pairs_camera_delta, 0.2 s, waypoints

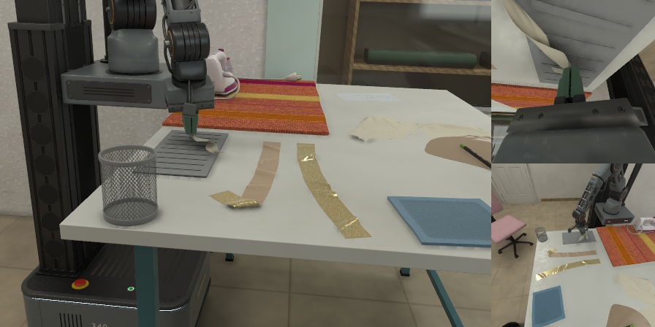R -121 -83 1022, -5 81 59, -96 13 -26, 1. Camera 1067, 3 -94 -33

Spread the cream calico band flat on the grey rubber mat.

position x=-6 y=+0 z=+6 rotation rx=+0.5 ry=-2.7 rz=-1.5 grip=-1
